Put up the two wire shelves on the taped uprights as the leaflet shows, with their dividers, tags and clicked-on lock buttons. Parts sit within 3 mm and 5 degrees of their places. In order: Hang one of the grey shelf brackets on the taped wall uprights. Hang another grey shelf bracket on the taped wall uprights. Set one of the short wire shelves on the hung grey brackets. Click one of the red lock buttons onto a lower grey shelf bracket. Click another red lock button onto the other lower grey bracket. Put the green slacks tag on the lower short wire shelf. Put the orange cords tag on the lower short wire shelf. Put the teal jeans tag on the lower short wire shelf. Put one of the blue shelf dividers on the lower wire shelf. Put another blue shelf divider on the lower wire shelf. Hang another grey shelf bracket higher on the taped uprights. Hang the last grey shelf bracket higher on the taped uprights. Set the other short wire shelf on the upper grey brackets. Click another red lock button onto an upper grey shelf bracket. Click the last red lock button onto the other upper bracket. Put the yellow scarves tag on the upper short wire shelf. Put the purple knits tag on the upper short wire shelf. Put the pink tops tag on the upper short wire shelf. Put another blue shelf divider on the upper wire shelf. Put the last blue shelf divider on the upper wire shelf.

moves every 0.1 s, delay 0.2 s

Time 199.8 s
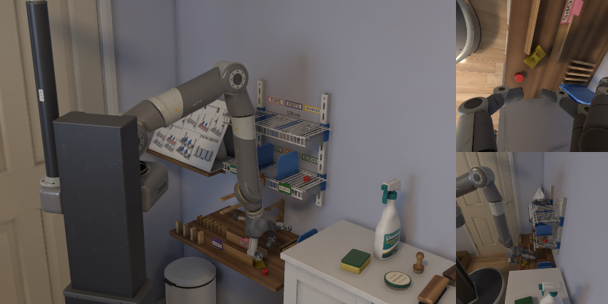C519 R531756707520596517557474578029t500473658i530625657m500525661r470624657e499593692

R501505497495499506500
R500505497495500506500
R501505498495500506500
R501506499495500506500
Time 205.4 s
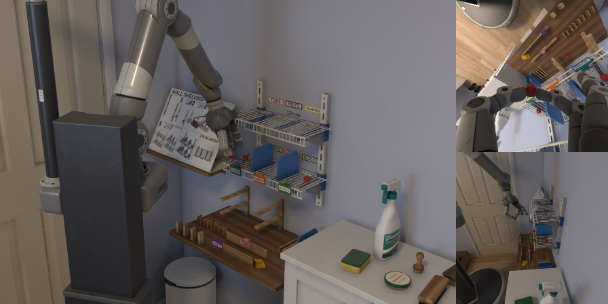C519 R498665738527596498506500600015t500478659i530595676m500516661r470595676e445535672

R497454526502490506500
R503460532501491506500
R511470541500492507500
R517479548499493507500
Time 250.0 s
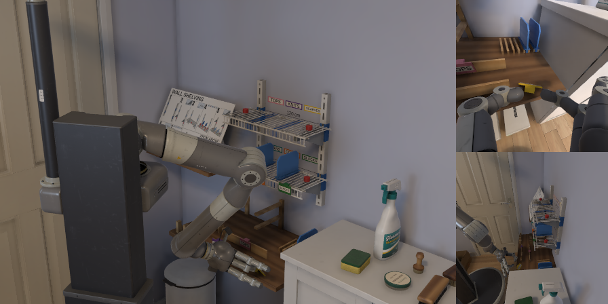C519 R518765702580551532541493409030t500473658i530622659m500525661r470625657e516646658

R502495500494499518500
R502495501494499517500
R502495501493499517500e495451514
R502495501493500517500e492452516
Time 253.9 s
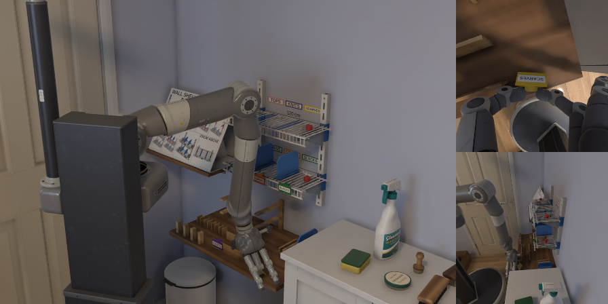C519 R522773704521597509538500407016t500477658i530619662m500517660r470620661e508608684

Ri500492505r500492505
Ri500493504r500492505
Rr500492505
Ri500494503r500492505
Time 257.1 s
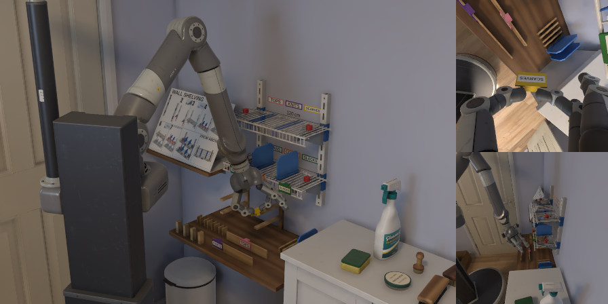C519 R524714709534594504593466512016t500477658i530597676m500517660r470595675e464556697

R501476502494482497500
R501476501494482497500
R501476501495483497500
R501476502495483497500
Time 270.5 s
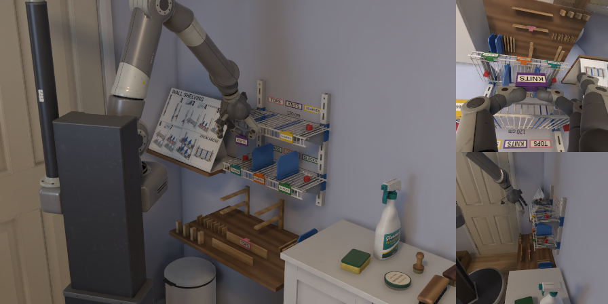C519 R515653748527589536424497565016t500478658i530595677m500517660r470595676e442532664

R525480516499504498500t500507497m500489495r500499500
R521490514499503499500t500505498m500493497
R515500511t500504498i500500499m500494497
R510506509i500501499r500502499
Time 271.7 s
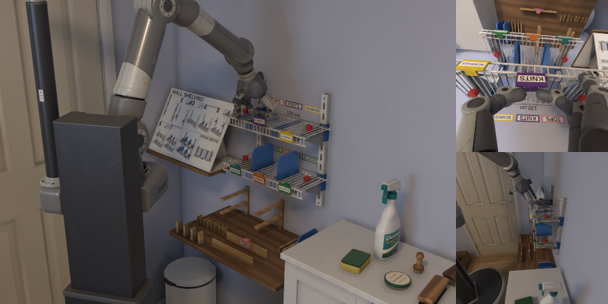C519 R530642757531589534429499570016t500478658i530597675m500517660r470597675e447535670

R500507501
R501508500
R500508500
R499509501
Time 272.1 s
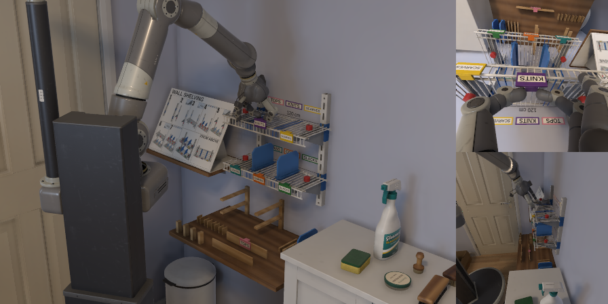C519 R530646756529589536428496569016t500478658i530597675m500517660r470597675e449536670

R500509501
R500509501
hold
R499501500
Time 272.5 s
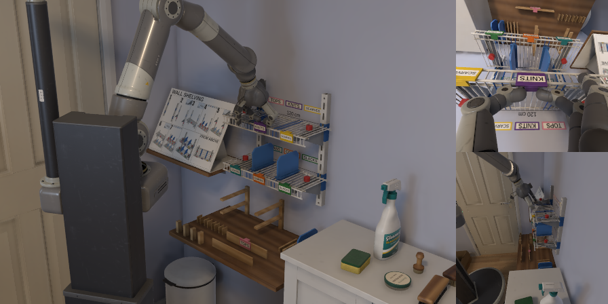C519 R530649757529589536428496569016t500478658i530597675m500517660r470597675e451537672

hold
hold
hold
R500499500i500501500
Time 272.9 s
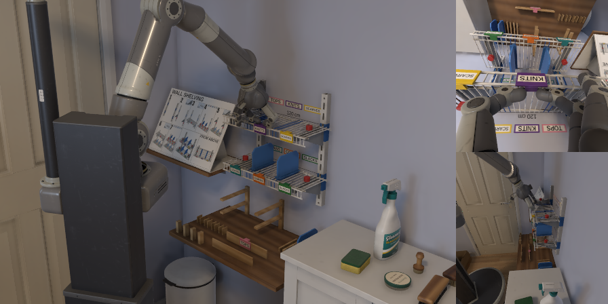C519 R530650757529589536428496569016t500478658i530597675m500517660r470597675e451537672

Rt500502499m500497499
Rt500499500i500499500m500501500
R500499500t500498500i500499500m500502500
Rt500496500m500504500
Rt500494500i500510495m500507500r500509495
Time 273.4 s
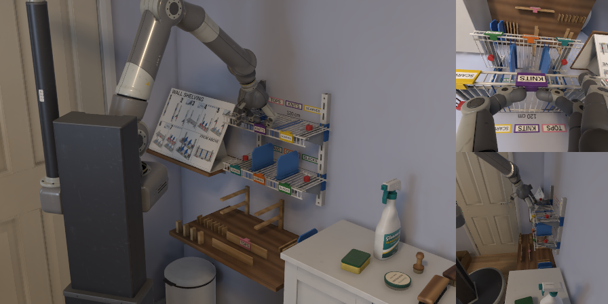C519 R530650757529589536428496569017t500478658i530597675m500517660r470597675e451537672

Rt500496500i500518489r500517490
Ri500519488r500521487
Ri500517488r500516489
R500499500i500511492r500510492
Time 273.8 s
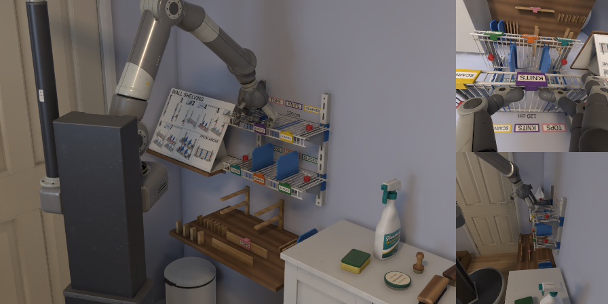C519 R530650757529589536428496569028t500473658i530609668m500524660r470609669e451537672

R499493499i500507495r500505495
R498486497i500504497r500505496
R494483494
R491485491t500501500r500503497
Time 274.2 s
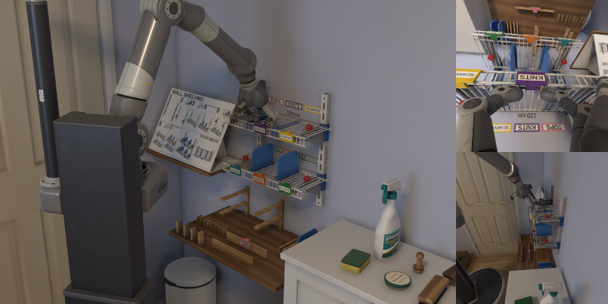C519 R530646756529589536428496569029t500472658i530624657m500525660r470620661e449536670

R486496487500499500500r500504496
R481512484499498500500r500504496
R481529485499498500500r500503497
R483542488498498500500r500503497
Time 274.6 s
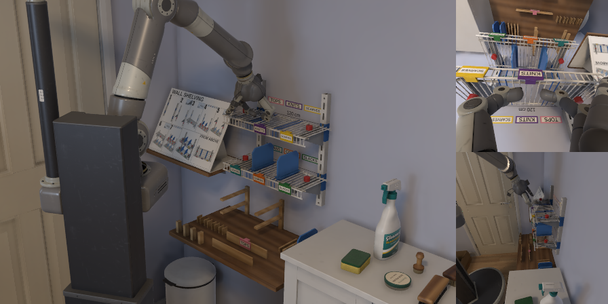C519 R525644752529588536427496568029t500473658i530625657m500525660r470620661e445533665

R488550493
R492551497498499500500r500503497
R495552498
R496552500499500500500r500503497
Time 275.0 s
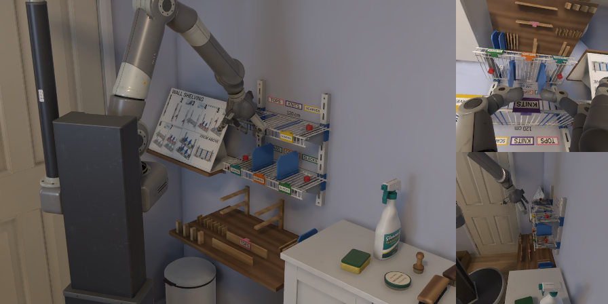C519 R518663748528589535425497567029t500473658i530625657m500525660r470619662e450536671

R496552500499500501500r500507494
R497552501499500500500r500507494
R497552501499500500500r500507493
R497551501499500500500r500503497
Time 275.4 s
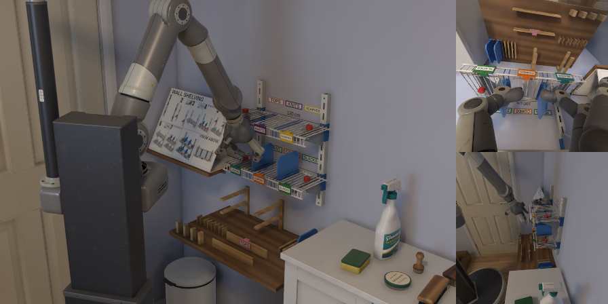C519 R516689748528590533425499566029t500473658i530625657m500525660r470622660e460545683

R497551501
R498552501499501500500
R500552503
R501552505500501499500e521540524
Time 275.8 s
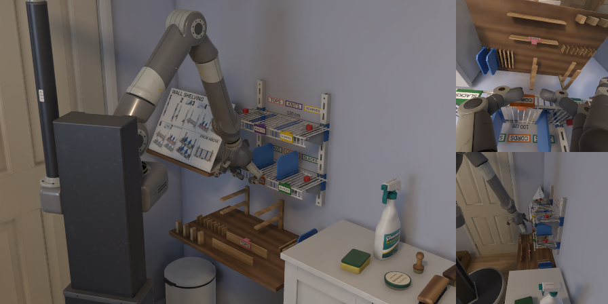C519 R515709748527591531426499567029t500473658i530625657m500525660r470625656e470559695

R502552505501502499500
R503551505501502500500
R502551505500502500500
R502551505500502499500
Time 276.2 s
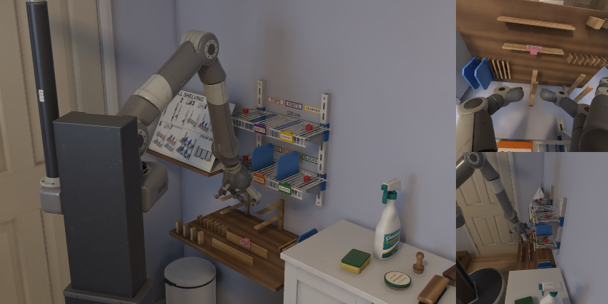C519 R516732750528591530427500569029t500473658i530625657m500525660r470625656e479578705

R502547505501502499500
R502541503
R501530501
R500519501
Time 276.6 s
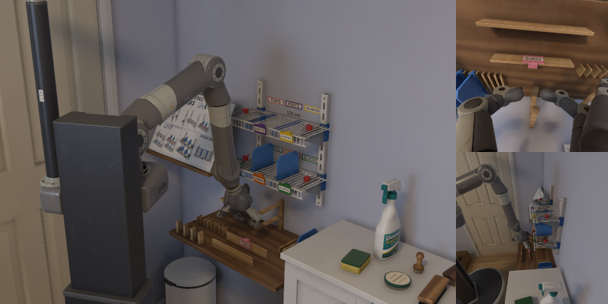C519 R517754752530591530429500571029t500473658i530625657m500525660r470625656e482597713

R500509501
hold
R500500499500501500500
hold
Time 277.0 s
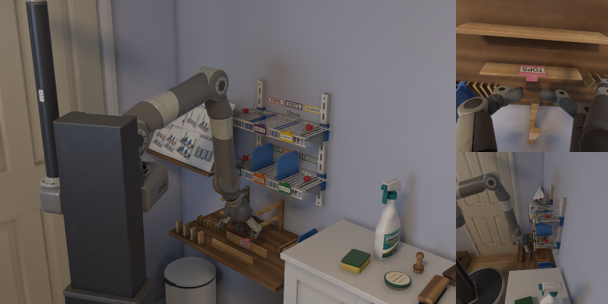C519 R517761753530591530429500571029t500473658i530625657m500525660r470625656e483602714

hold
R500504500500500499500
R500509500501501499500e503508500
R499511500
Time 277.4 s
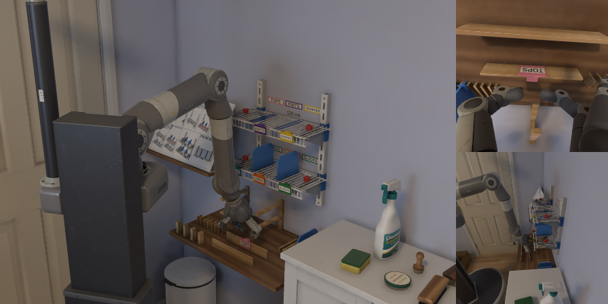C519 R517761753530591530430500571029t500473658i530625657m500525660r470625656e483603715

R500510500
R500510500
R500508500
R500504500
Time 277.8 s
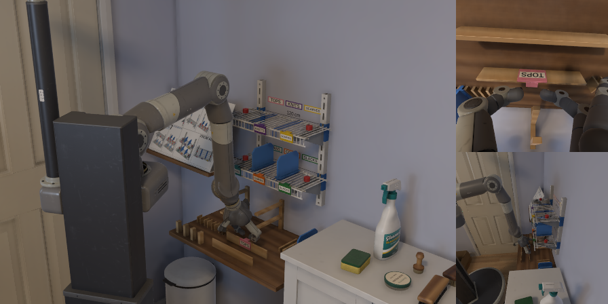C519 R517766753531590530431500572029t500473658i530625657m500525660r470625656e484608715

hold
hold
R500501499t500504500m500495500
Rt500505500
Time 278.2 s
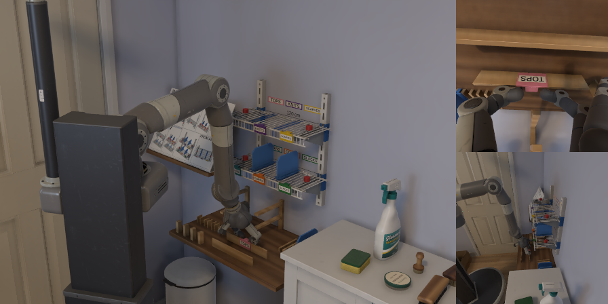C519 R517768753531590530431500572029t500473658i530625657m500525660r470625656e484609715

R500501500m500495500
Rt500504500m500494500
Rm500494500
Rt500503500m500494500
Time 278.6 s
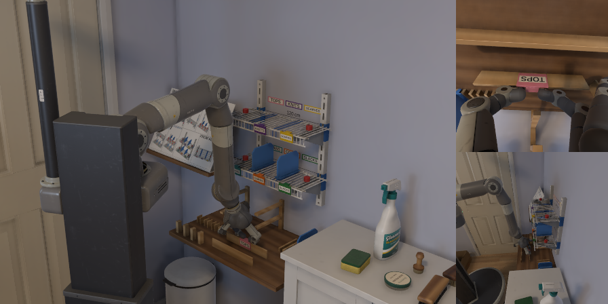C519 R517768753531590530431500572017t500478658i530625657m500518661r470625656e484609715

Rt500499499m500497498r500499501
R500500500t500502498i500497502m500493496r500495504
R500493500t500505496i500493506m500489493r500493506
R500483500t500507497i500493506m500489494r500493506
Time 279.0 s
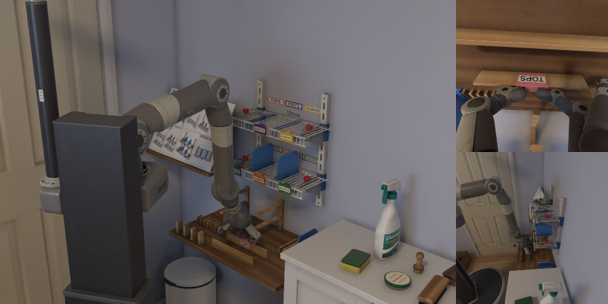C519 R517767753531590530431500572016t500477658i530622659m500517660r470622659e484609715

R499472500t500505498i500492506m500493496r500492506
R498464500t500503498i500492506m500496497r500492506
R495456501500498501500i500492506m500495497r500492506
R492451502501497503500t500504498i500492505m500494497r500492505e497453481
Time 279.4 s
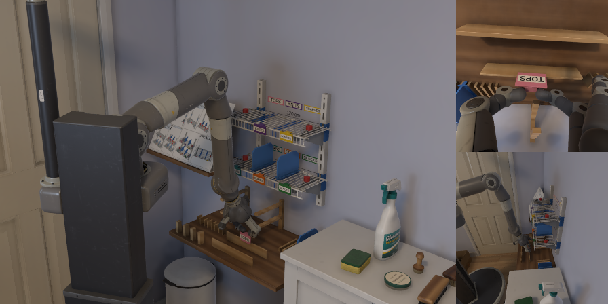C519 R517757753531590530430500572016t500477658i530614666m500517660r470614665e482598714

R489448503501496503500i500492505m500493497r500492505e497452477
R488447502501496503500t500505497m500491496r500492505
R486447503501496503500t500506497i500494503m500490495r500492505
R486447503501496503500t500507496i500495503m500489494r500494503
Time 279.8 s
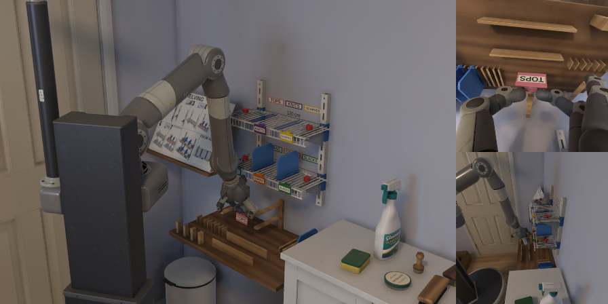C519 R512734753526590534427496568016t500477658i530605672m500517660r470605672e479577705

R487447505500496503500i500495502
R488447506500497503500t500508496i500496502m500488494
R489447508501498502500i500497501r500497501
R491447509501498502500i500496502
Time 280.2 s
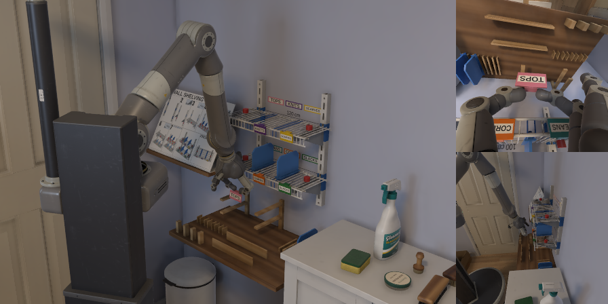C519 R506711755521591536423492564016t500477658i530599675m500517660r470598675e471558694

R492446510
R493446511
R492446512
R491447512e466479483
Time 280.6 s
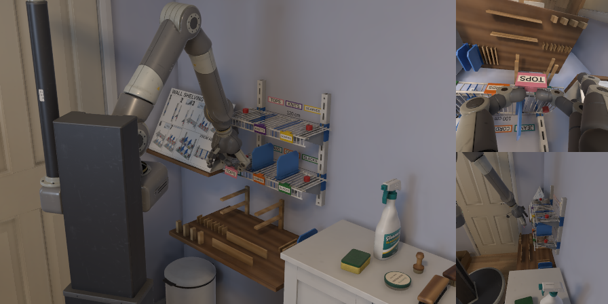C519 R502687759519591537422491562016t500477658i530595676m500517660r470596676e459545684

R492447512499500499500
R492447513
R494447514499502498500
R499448516498503497500
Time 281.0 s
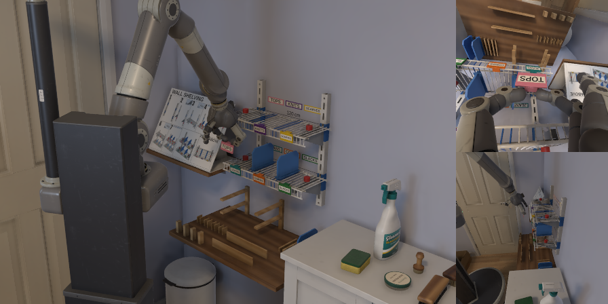C519 R498664764520591537422492562016t500477658i530595677m500517660r470596676e445536676

R506453520497505496500
R513460523497507496500
R515473523498506497500
R515486519498504497500m500490496r500498501
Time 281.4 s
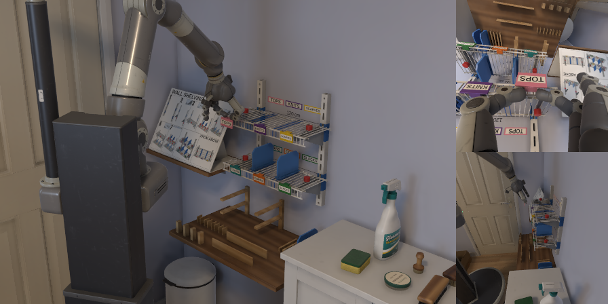C519 R501643772527591532427498568016t500477658i530595677m500517660r470596676e438534675

R513499514499502498500t500507497i500499500m500491496
R510506510t500504498m500494498
R506506505t500504498i500501499m500493497r500501500
Ri500502499m500494497r500502499
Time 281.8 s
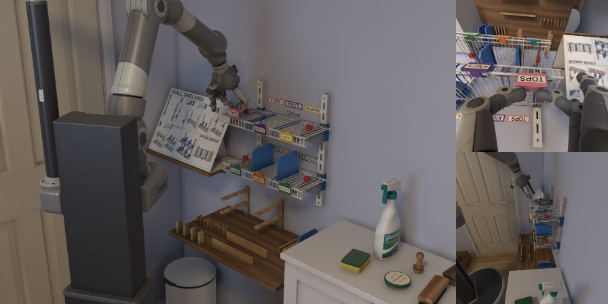C519 R507641779530591529429501571016t500478658i530594677m500517661r470594677e439537682

Ri500503499
Rr500502499
R500501500
R501503500501500499500
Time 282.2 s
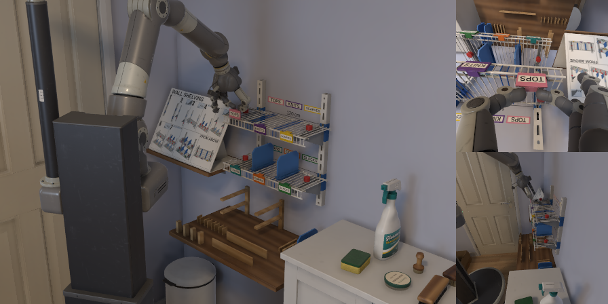C519 R507642779530591529429501571016t500478658i530597675m500517661r470596676e440538682

R501504500503499499500
R501504500503499499500
R501505500502500499500
R500507500502500499500
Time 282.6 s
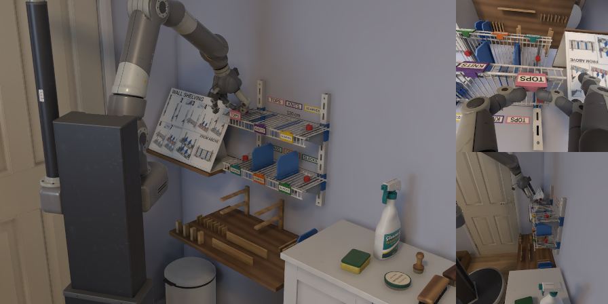C519 R507643779531589532429499570016t500478658i530597675m500517661r470597675e440537681

R500508501
R501509500
R501510500
R500509501
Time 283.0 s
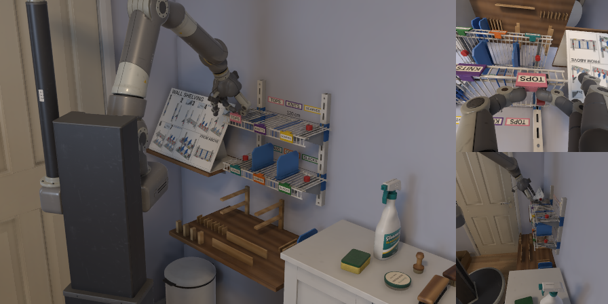C519 R508647779532588534429499570016t500478658i530597675m500517661r470597675e440538682

R499508501
hold
hold
hold
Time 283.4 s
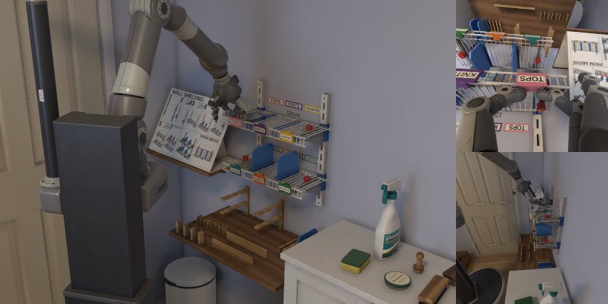C519 R508650780532588534429499570016t500478658i530597675m500517661r470597675e440539684

Rt500503499m500495498
Rt500501499m500498499
Rt500499500m500501500
Rt500498500m500503500
Rt500496500m500504500
Rt500494500i500509495m500508500r500509495
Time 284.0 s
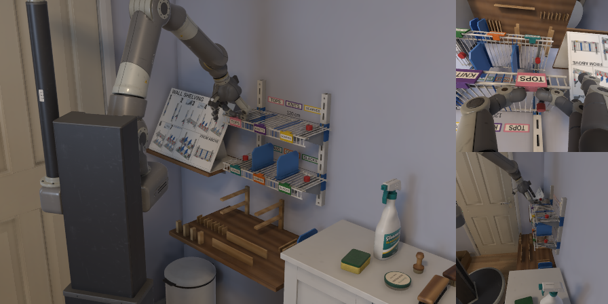C519 R508650780532588534429499570018t500477658i530597675m500518661r470597675e440539684

Rt500496500i500517490r500517490
Rt500498500i500518489m500504499r500516490
Ri500516489r500516489
R500498500i500512491r500512491
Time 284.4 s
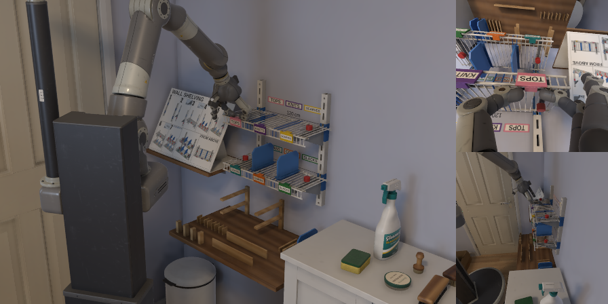C519 R508650780532588534429499570029t500473658i530609669m500525661r470609669e440539684

R500494499r500509493
R498488498i500504496
R494481494i500502498r500502498
R491477491
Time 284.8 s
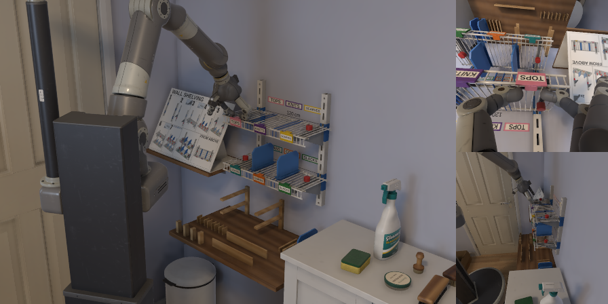C519 R507647779532588534429499570030t500472658i530623659m500525660r470624658e440538682

R492480491499500500500r500501499
R495486494r500503497
R498494498
hold
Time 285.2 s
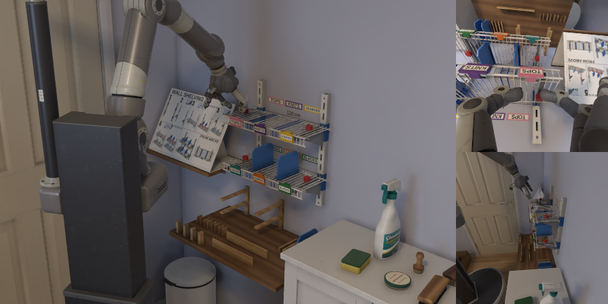C519 R504639776532589534429499570030t500472658i530624657m500525660r470622659e437535676

R500500500
hold
hold
Rt500493508i500496504m500507507r500499501
Rt500476518i500485512m500528518r500489509
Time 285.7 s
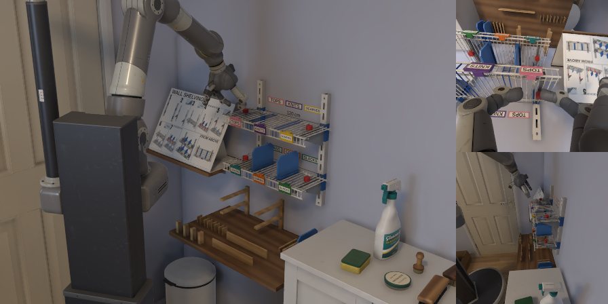C519 R504638776532589533429500570030t500472658i530624657m500525660r470622659e437535676

Rt500453520i500474518m500550519r500478515
Rt500448511i500474516m500554509r500472516
Rt500462502i500480510m500536500
Rt500476496m500517497r500489504
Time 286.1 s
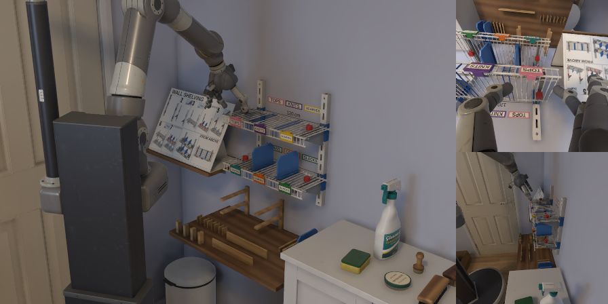C519 R504638776532589533429500570133t500424679i530598675m500580680r470597676e437535676

hold
hold
R498502496502502500500t500503499i500495500m500496500r500495500
R495505491504505501500t500512500i500487500m500488500r500487500
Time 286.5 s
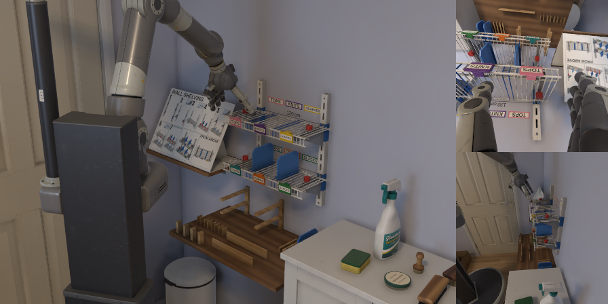C519 R504638776532589533429500570152t500408676i530591678m500590678r470591678e437535676

R491509485507509502500t500512500r500488500
R488513480509512503500t500510500i500489500m500490500r500489500
R487517477510513504500t500507500i500489500m500489500r500488500
R487519476512514504500t500506500i500489500m500489500r500488500
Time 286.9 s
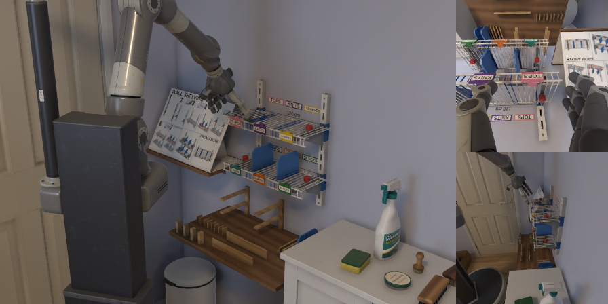C519 R500642770534586538438490578133t500421676i530577678m500577678r470576678e433532671

R489520475512514505500t500506500i500489500m500489500r500488500
R490521475512513506500t500507499i500489500m500489500r500488500
R493523477512513507500t500508499i500489500m500489500r500488500
R495525480511514508500t500508499i500489500m500489500r500488500
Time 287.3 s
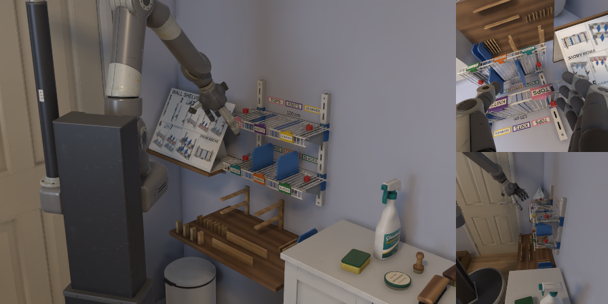C519 R495652758537580547459469586109t500429676i530561678m500561678r470559678e429530665

R499527483511514508500t500509500i500489500m500489500r500488500
R503528486511514507500t500510500i500488500m500489500r500488500
R508528489510515507500t500511500i500488500m500488500r500488500
R510528493510515507500t500511500i500488500m500488500r500488500
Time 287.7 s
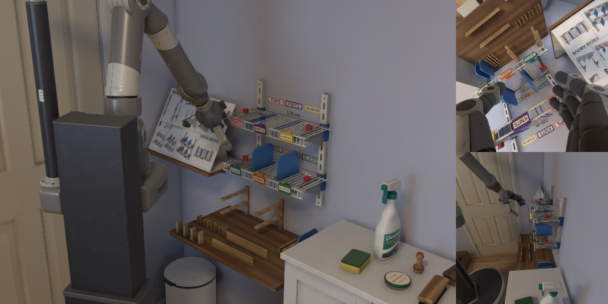C519 R495662752538577552480452586089t500438676i530550678m500549678r470547678e429532670

R512528496510515507500t500510500i500488500m500488500r500488500
R514528497510514506500t500511500i500488500m500487500r500488500
R515527498510514506500t500512500i500487500m500487500r500488500
R514526498510515506500t500512500i500487500m500487500r500488500e519519529
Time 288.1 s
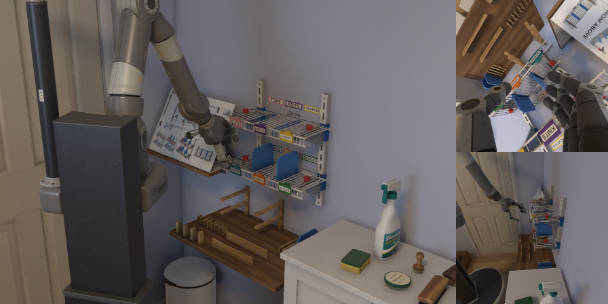C519 R500675750543572554504439579062t500450676i530535678m500535679r470532678e434537683

R513525496511515505500t500512500i500487500m500487500r500489500
R512525494512514505500t500512500i500494500m500494500r500494500
R512526493513513505500t500512500i500495500m500495500r500496500
R512525492513513506500t500513500
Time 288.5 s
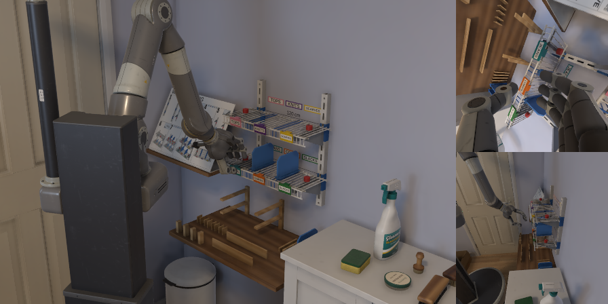C519 R506686748549567555526428564034t500463676i530521679m500520679r470519678e443546695

R511524490513513506500t500513500r500499500
R510524489513513506500t500502499i500498499m500498499r500499499
R510524488513512505500t500504498i500496499m500496499r500497499
R510524488514512505500t500502500i500499500m500499500r500499500
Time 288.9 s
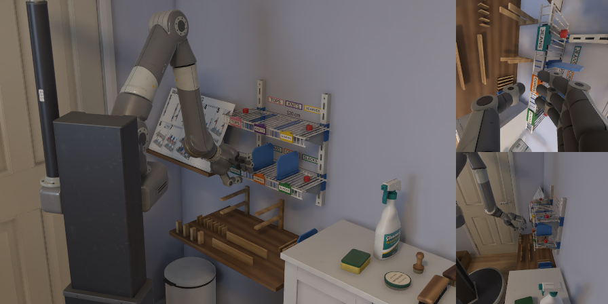C519 R511697744555560557544420541019t500476676i530518678m500518679r470518678e455558704

R510524488514511506500t500507498i500498499m500498499r500498499
R511524487514511506500t500510498i500497499m500497499r500497499
R512524487515511506500t500511496i500495498m500496498r500496498
R513524488515511506500t500499502i500503501m500503501r500503501
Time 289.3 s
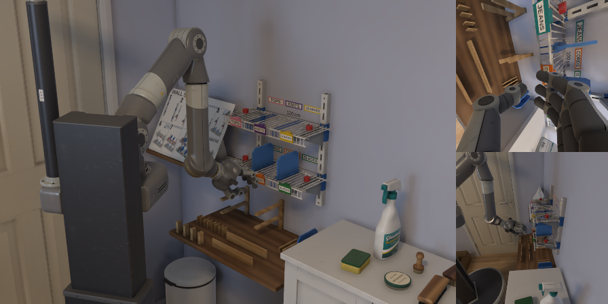C519 R516707739561553559556419515011t500481674i530515677m500515677r470515677e470572709

R514524489515511507500i500504501m500504501
R514524490515510507500
R515525490515510506500t500497501
R516525490515510506500
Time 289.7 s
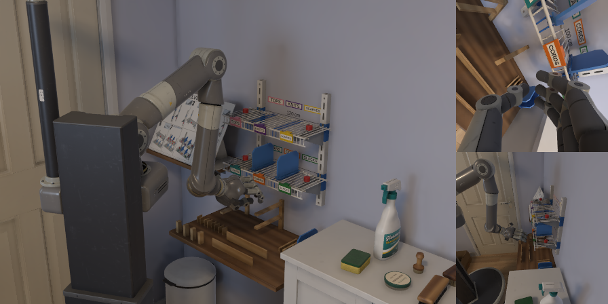C519 R522718734566545560564424486013t500481676i530517678m500517678r470517678e486589706

R516525490515510506500
R516524489515509506500
R517525489515509506500
R517525490516509507500
